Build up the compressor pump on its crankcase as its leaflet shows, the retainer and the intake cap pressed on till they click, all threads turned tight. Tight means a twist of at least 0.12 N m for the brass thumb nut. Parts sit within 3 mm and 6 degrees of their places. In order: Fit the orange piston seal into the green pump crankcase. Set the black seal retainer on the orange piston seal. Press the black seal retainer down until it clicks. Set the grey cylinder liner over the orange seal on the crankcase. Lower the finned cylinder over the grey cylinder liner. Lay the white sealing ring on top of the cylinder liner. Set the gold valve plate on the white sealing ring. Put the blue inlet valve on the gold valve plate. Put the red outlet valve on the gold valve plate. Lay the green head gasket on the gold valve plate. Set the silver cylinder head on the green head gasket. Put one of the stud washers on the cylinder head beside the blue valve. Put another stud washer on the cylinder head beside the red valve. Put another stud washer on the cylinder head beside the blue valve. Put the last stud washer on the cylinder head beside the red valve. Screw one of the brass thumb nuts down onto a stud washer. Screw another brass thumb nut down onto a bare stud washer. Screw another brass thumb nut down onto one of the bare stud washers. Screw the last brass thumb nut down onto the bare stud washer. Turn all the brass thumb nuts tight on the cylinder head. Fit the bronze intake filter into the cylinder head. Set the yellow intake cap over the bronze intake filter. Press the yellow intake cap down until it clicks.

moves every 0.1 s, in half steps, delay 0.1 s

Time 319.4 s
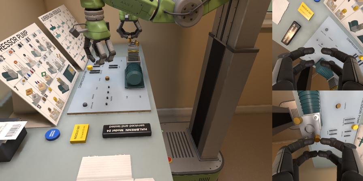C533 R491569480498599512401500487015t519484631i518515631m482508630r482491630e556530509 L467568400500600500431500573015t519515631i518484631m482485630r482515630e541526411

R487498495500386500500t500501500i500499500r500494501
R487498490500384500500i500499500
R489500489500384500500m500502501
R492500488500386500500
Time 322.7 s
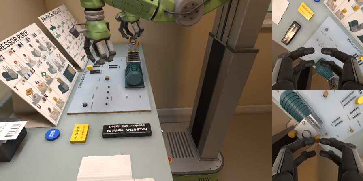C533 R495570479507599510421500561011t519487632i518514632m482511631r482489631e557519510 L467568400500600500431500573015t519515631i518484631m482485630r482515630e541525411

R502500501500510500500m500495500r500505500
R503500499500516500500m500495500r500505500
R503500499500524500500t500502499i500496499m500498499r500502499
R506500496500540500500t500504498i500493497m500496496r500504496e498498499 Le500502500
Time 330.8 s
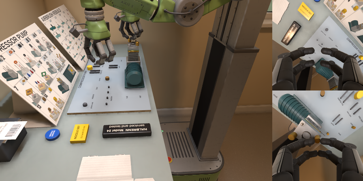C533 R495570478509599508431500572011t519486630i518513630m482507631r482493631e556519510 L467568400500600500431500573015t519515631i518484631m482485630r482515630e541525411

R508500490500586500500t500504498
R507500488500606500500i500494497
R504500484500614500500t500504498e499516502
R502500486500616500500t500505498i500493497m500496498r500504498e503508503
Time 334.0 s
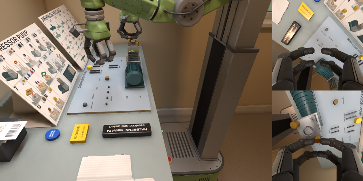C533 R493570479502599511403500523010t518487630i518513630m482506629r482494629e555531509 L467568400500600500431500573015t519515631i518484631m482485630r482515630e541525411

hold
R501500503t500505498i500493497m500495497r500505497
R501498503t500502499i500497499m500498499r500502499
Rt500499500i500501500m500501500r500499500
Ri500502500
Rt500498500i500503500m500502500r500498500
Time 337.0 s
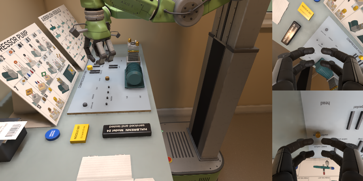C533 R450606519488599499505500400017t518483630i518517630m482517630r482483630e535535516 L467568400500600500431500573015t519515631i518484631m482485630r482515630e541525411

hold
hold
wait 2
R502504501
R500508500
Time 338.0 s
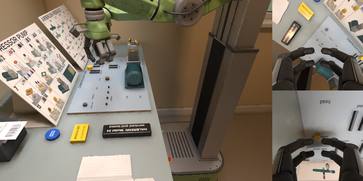C533 R450611518488599499505500400017t518483630i518517630m482517630r482483630e534536515 L467568400500600500431500573015t519515631i518484631m482485630r482515630e541525411

R502516501
R502510501
hold
hold
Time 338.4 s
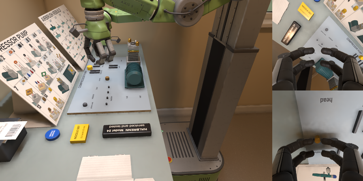C533 R450614518488599499505500400017t518483630i518517630m482517630r482483630e534537516 L467568400500600500431500573015t519515631i518484631m482485630r482515630e541525411

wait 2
Rt500503500i500498500m500497500r500503500
Rt500505500i500496500m500495500r500505500
Ri500496500
Rt500504500i500496500m500495500r500505500
Rt500498500i500500501m500495500r500505500
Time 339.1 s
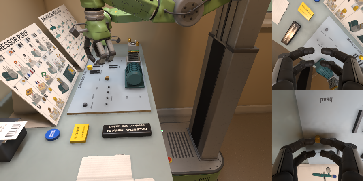C533 R450614518488599499505500400011t518487630i518514630m482512631r482487631e534537516 L467568400500600500431500573015t519515631i518484631m482485630r482515630e541525411

Rm500495500r500505500
Rm500495500r500505500
Rt500500501i500499499m500498500r500503500
Rt500503499i500495498m500497498r500503498
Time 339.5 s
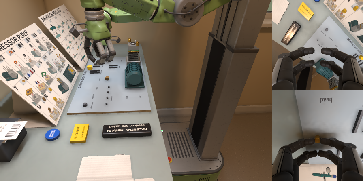C533 R450614518488599499505500400012t518485630i518514631m482507631r482493631e534537516 L467568400500600500431500573015t519515631i518484631m482485630r482515630e541525411

Rt500506498i500492496m500494496r500506496
Rt500505498i500494497m500495497r500504497
Ri500494497
Ri500493497r500504498
Rt500505497i500492496m500495497r500505497
Ri500491496m500494497r500506497
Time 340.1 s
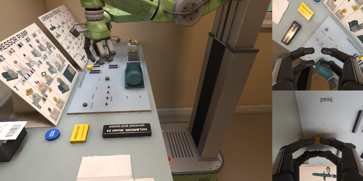C533 R450613518488599499505500400010t518487631i518513631m482506630r482494630e534537516 L467568400500600500431500573015t519515631i518484631m482485630r482515630e541525411

R503498499
R503486499500498500500
R505470498502492501500
R514448488504468500500
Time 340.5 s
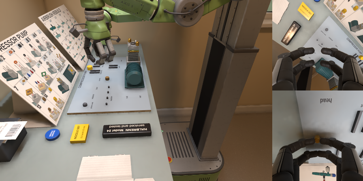C533 R450611518487599499507500400010t518487631i518513631m482506630r482494630e534536515 L467568400500600500431500573015t519515631i518484631m482485630r482515630e541525411

R524436473508440497500
R531434463511418494500
R537442459513406495500
R537448457511400494500
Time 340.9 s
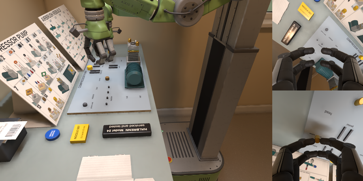C533 R456598511490599501557506418010t518487631i518513631m482506630r482494630e540534513 L467568400500600500431500573015t519515631i518484631m482485630r482515630e541525411

R537448457512398492500
R537448459510398491500
R537448459510398491500
R537448457508400490500
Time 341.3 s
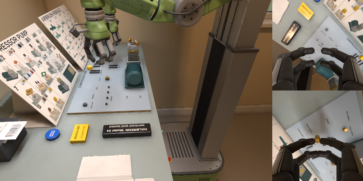C533 R463587503494600503597507478010t518487631i518513631m482506630r482494630e544530511 L467568400500600500431500573015t519515631i518484631m482485630r482515630e541525411

R537448457506400490500
R537448459506398490500
R537448459505398489500
R537448457505400489500
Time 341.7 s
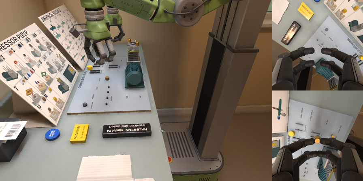C533 R471577494498600505587500549010t518487631i518513631m482506630r482494630e547523510 L467568400500600500431500573015t519515631i518484631m482485630r482515630e541525411

R539450458503400488500e508472492
R540456456503398488500e508484492
R540462456501400487500e504494491
R541468452501400487500e504494491
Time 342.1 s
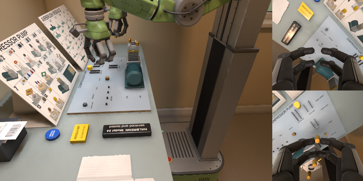C533 R479567485501600507533493594010t518487631i518513631m482506630r482494630e549519508 L467568400500600500431500573015t519515631i518484631m482485630r482515630e541525411

R542472450499398487500e504492491
R545478449499398487500e504488491 Le500500500
R545484449497402486500
R545488449497408486500e504488491
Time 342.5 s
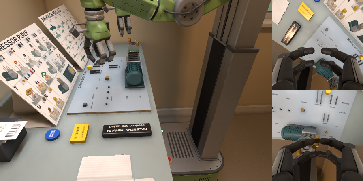C533 R488563474505600509462494592010t518487631i518513631m482506630r482494630e551516506 L467568400500600500431500573015t519515631i518484631m482485630r482515630e541525411

R543494455496416488500
R531498467496438490500
R519498480497462492500t500505498i500491495
R510498491497482497500
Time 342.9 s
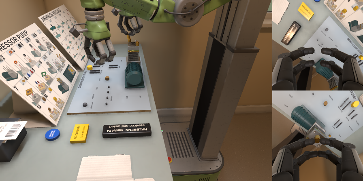C533 R495562466508599510424499565010t518487631i518513631m482506630r482494630e551514505 L467568400500600500431500573015t519515631i518484631m482485630r482515630e541525411

hold
R502500501
R502500501500500500500
hold
hold
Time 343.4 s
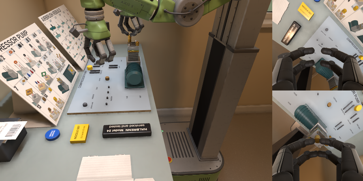C533 R495562466508599509422500563010t518487632i518512631m482506630r482494630e552514505 L467568400500600500431500573015t519515631i518484631m482485630r482515630e541525411

hold
R500510500
R497520497
R497528497
R501528498
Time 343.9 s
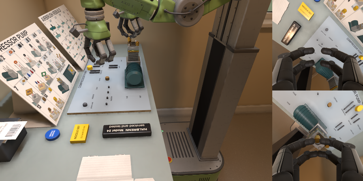C533 R494566465508599509422500563010t518487632i518512631m482506630r482494630e551516504 L467568400500600500431500573015t519515631i518484631m482485630r482515630e541525411

R502524501
R502516501
R502508501
hold
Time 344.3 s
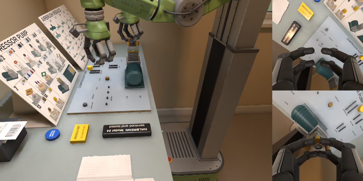C533 R494569465508599509422500563010t518487631i518513631m482506630r482494630e551519504 L467568400500600500431500573015t519515631i518484631m482485630r482515630e541525411

hold
hold
R507502494500548500500
R511502489500596500500e496514498
R511502485500620500500e497510501
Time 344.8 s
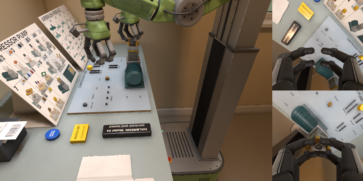C533 R495569465509599507438500578010t518487631i518513631m482506630r482494630e551520504 L467568400500600500431500573015t519515631i518484631m482485630r482515630e541526411

R507502483500622500500e499506502
R502502484500622500500
R501502483500622500500
R496500483500624500500
